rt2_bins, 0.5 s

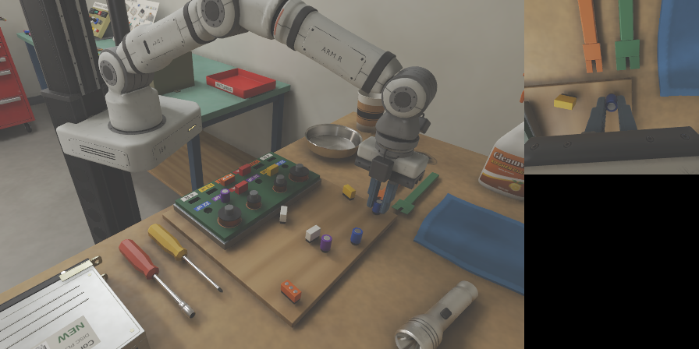R 766 -147 39, 0 0 -100, 93 -36 0, 16. Camera 743 -713 443, -30 77 -55, 92 38 2

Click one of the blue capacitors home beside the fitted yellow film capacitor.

0 88 138 173 128 128 116 255
